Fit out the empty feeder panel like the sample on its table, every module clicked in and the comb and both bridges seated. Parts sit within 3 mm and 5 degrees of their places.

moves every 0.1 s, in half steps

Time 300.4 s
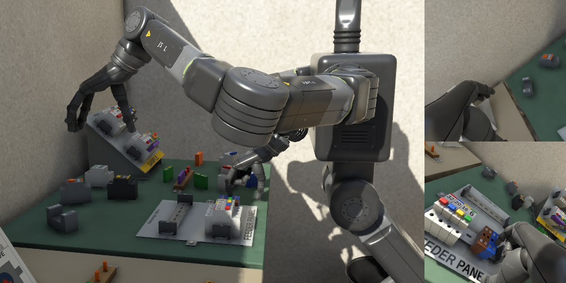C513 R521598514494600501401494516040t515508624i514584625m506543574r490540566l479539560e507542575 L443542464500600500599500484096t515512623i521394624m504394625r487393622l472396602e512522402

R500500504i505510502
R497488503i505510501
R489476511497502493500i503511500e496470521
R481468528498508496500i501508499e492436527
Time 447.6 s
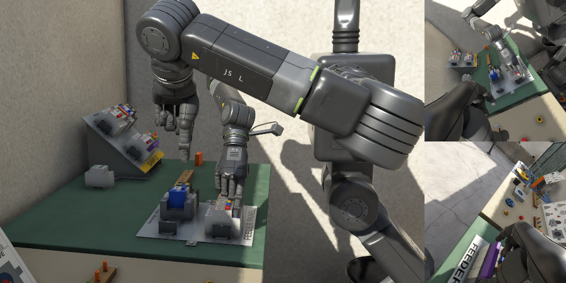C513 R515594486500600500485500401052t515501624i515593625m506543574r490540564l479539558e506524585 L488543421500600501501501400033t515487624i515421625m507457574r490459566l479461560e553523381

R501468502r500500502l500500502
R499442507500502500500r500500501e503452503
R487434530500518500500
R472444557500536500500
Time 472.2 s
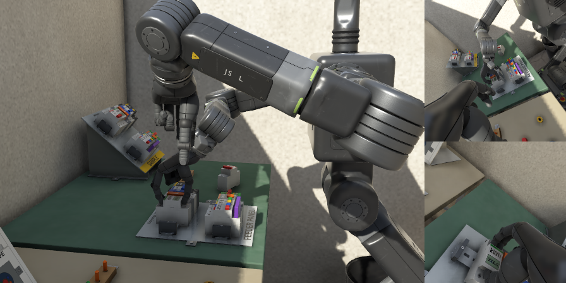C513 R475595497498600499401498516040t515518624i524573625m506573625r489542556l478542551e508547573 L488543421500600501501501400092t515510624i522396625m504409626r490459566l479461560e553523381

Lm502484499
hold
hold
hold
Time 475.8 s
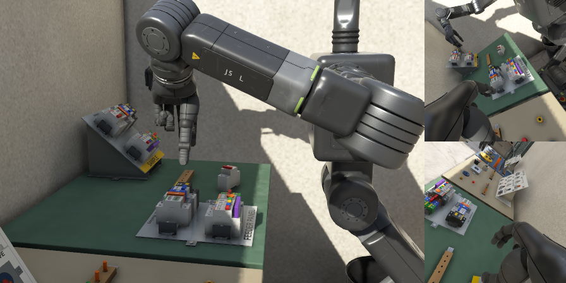C513 R461542577499600500467500406052t515513624i524580625m506581625r490540566l478539559e530525630 L488543421500600501501501400096t515512623i524395624m506394625r490459566l479461560e553523381

hold
hold
hold
L509510546500506500500t500495501i500503501m500502500
L517524591500510500500t500489501i500509501m500507500
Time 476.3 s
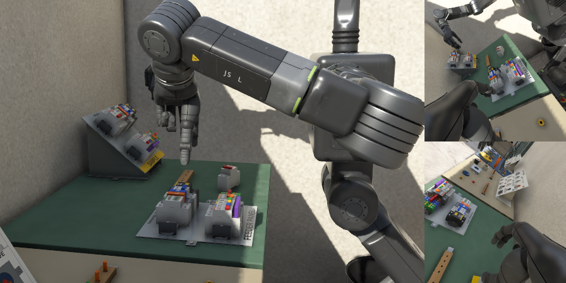C513 R461542577499600500467500406052t515513624i524580625m506581625r490540566l478539559e530525630 L489545427500600501498501400096t515509624i524397625m506395625r490459566l479461560e553523381

L521532617498512501500t500485501i500514501m500513500
L522534623500512500500t500487500i500512500m500513500
L523534627500514500500t500495500i500510499m500513500
L523536627500514500500t500495500i500504500m500505500
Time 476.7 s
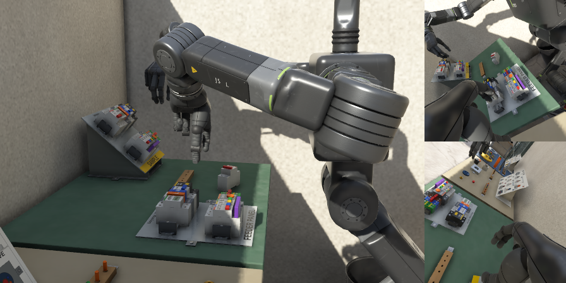C513 R461542577500600500467500406052t515513624i524580625m506581625r490540566l478539559e530525630 L493552452500600499488499401069t515495624i523413625m506411625r490459566l479461560e546522382

Re500502500 L523536627503514501500i500503500m500505500e436484523
L523536627503514501500t500492500m500501500l500500499e426480529
L523534627501514502500t500499500m500502500l500501500e415482540
L524536629500514500500e404486551
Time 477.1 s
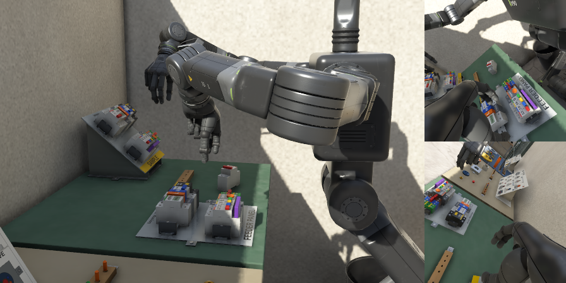C513 R461542577500600500467500406052t515513624i524580625m506581625r490540566l478539559e530525630 L498560478500600499478499402062t515490624i523414625m506413625r490459566l479461560e531519389

L524536629502514499500e400490566
L522536630503514501500e398494578
L523536627503514501500e401492594
L524536629501514502500
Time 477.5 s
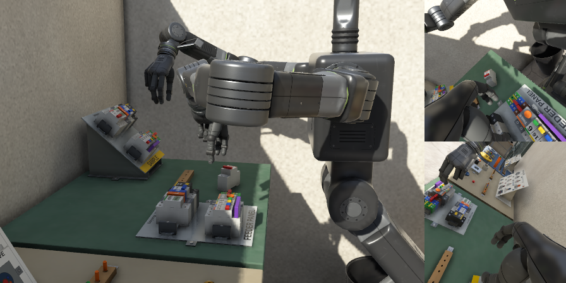C513 R461542577500600500467500406052t515513624i524580625m506581625r490540566l478539559e530525630 L502568505500600499468500405063t515492624i523414625m506414625r490459566l479461560e509517405

L524536629501514502500
L523538627503514501500e422510624
L522536628503514501500e435508628
L522536628501512502500e446514634
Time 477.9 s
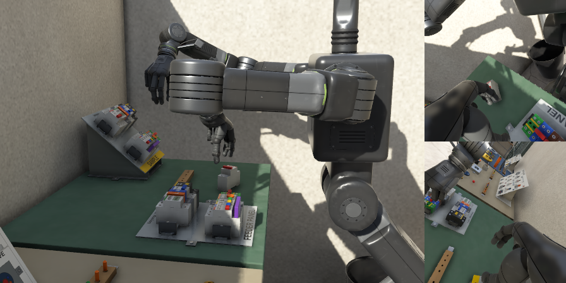C513 R461542578500600500467500406052t515513624i524580625m506581625r490540566l478539559e530525630 L507576531500600499458500409063t515492624i523414625m506414625r490459566l479461560e493518431

L522534628501512502500e460516636
L523536627503514501500e473524642
L523536625503514501500e486528636
L521536617501512502500e498534629
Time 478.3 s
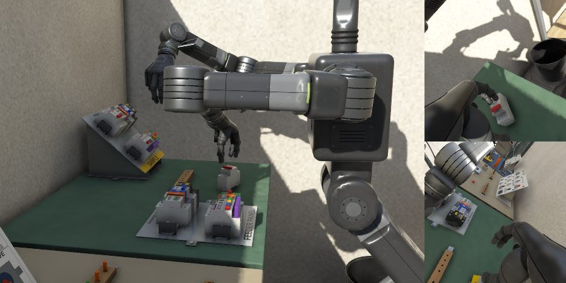C513 R461542578500600500467500406052t515513624i524580625m506581625r490540566l478539559e530525630 L512584558500600499449499414063t515492624i523414625m506414625r490459566l479461560e487522459

L516536593501510502500e505534600
L509532561503506501500e508528564
L503522527
L501506506
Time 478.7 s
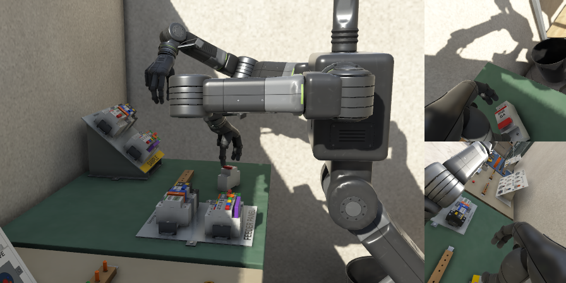C513 R461542578500600500467500406052t515513624i524580625m506581625r490540566l478539559e530525630 L514590569500600500446500416063t515492624i523414625m506414625r490459566l479461560e488528474

hold
hold
L502498499500502500500
hold
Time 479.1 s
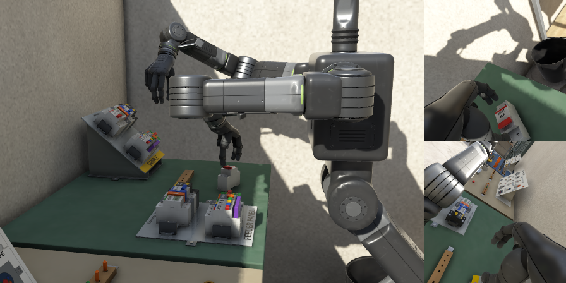C513 R461542578499600500467500406052t515513624i524580625m506581625r490540566l478539559e530525630 L514590569500600500445500416063t515492624i523414625m506414625r490459566l479461560e488528475

L502498499500500500500
L501504497t500495500i500505500m500505500
L500516496
L499524494t500495500i500505500m500505500
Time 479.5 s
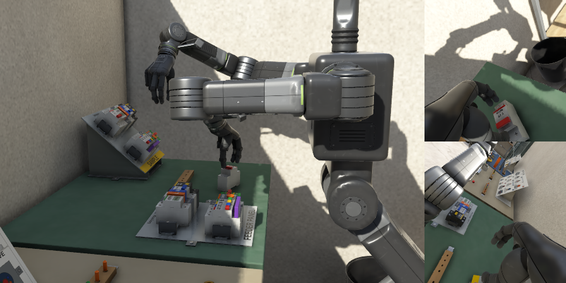C513 R461542578499600500467500406052t515513624i524580625m506581625r490540566l478539559e530525630 L514592569500600500446500416055t515488624i523419625m506418625r490459566l479461560e488529475

L500526496t500496500i500505500m500505500
L501520497t500496500i500505500m501505500
L501512497t500496500i500505500m501505500
L501506497t500496500i500505500m500505500
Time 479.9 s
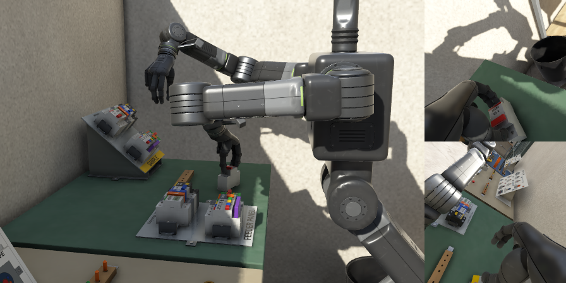C513 R461542578499600500467500406052t515513624i524580625m506581625r490540566l478539559e530525630 L513596569500600500446500416045t515483624i523424625m507424625r490459566l479461560e488532475

Lt500496500i501500500m499500500
Lt500501500i500501500m499500500
Lt500493499i500504499m500503499r500500499l500499499
Lt501486497i499508498m500508498r500500497l501500497
Lt501480496i499510498m500510497l501500497
L502482499m500509498r500500497l501500497
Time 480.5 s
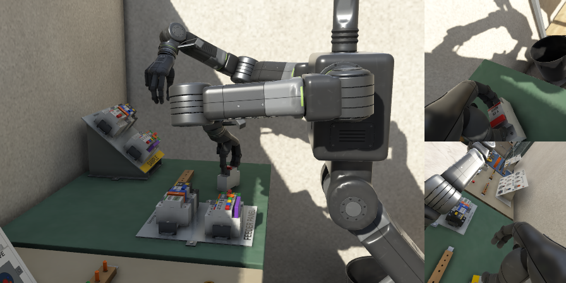C513 R461542578500600500467500406052t515513624i524580625m506581625r490540566l478539559e530525630 L513597569500600500446500416040t515481624i524426625m506426625r490459564l479461557e488532475

L501452497t501480496i499510499m500510498r500500497l501500497
L496430484500490500500r500500497e494450481
L484422463500474500500r500500497l500500498e492432451
L473432437500458500500e495426422
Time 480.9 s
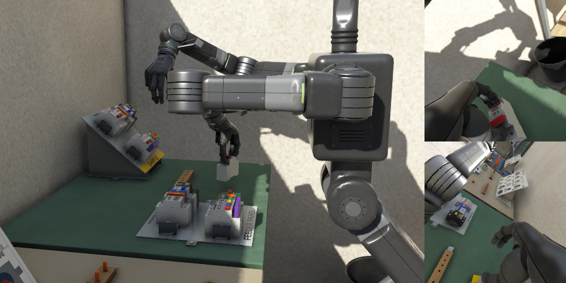C513 R461542578500600500467500406052t515513624i524580625m506581625r490540566l478539559e530525630 L512585566500600499453499412040t515481624i524426625m506426625r490460560l479461554e487523470

L463448418500446500500i499510498r500499497l500499498e502428402
L459462409500438500500e511430398
L458466407500436500500
L459466409500436500500r499499498l500499499
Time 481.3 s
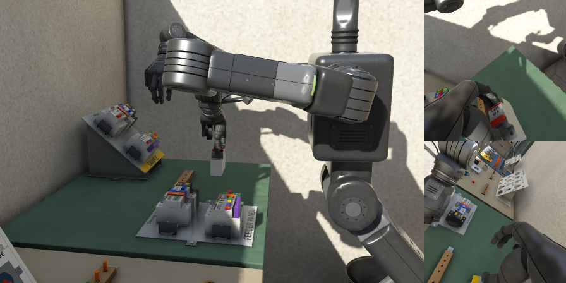C513 R461542577499600500467500406052t515513624i524580625m506581625r490540566l478539559e530525630 L503576548500600500493500400040t515481624i524426625m506426625r491459558l479460552e489509449

L459466409500436500500
L457468410500436500500
L456470408499436498500t502480496r500499499l500499499
L456476408499436498500e537490423
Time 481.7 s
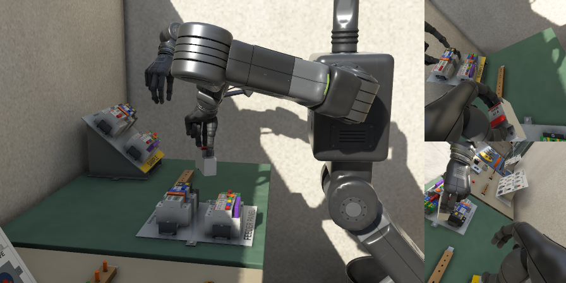C513 R461542578499600500467500406052t515513624i524580625m506581625r490540566l478539559e530525630 L494570529500600500539500408040t515481624i524426625m506426625r490458556l478459551e496504429

L459484409500436500500e537494434
L459492409498436501500e535500439
L459496409497436499500e534502447
L456498408497436499500e532504454
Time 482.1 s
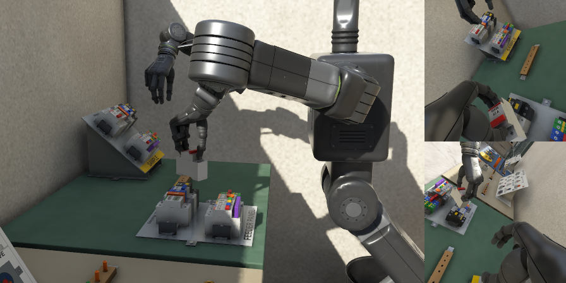C513 R461542577500600500467500406052t515513624i524580625m506581625r490540566l478539559e530525630 L485568510500600500576500435040t515481624i524426625m506426625r490457556l478458551e504504415

L456498408500436500500e533506455
L459506413500438500500
L463514422498446501500
L472528440497458499500
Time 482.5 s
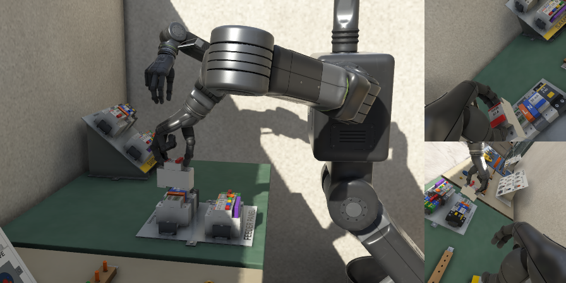C513 R461542577499600500467500406052t515513624i524580625m506581625r490540566l478539559e530525630 L476570492500600501596501473040t515481624i524426625m506426625r490457556l478458551e510507407

L486544467497476499500
L496540486498490501500
L501520497
hold
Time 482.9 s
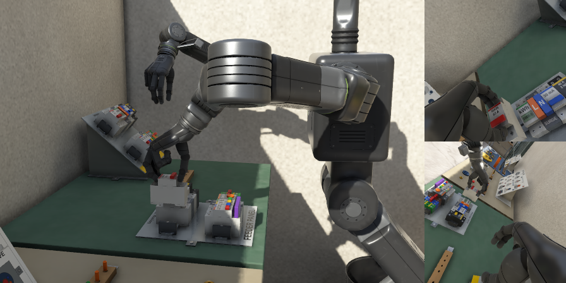C513 R461542577500600500467500406052t515513624i524580625m506581625r490540566l478539559e530525630 L473577487500600500599500484040t515481624i524426625m506426625r490457556l478458551e509511406

L503496501500500500500
hold
hold
L503500501
L502506504498498501500
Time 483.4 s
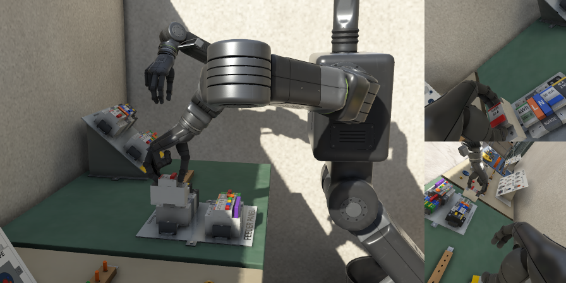C513 R461542577500600500467500406052t515513624i524580625m506581625r490540566l478539559e530525630 L473578487500600500599500484040t515481624i524426625m506426625r490457556l478458551e509511406

L503526503e489504509
L503542503
L503542503
L502534506
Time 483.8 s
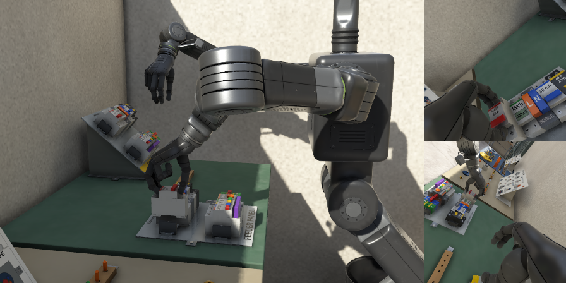C513 R461542577500600500467500406052t515513624i524580625m506581625r490540566l478539559e530525630 L474586488500600499599500485040t515481624i524426625m506426625r490457556l478458551e507514409

L502530506
L503530503
L503518501
hold
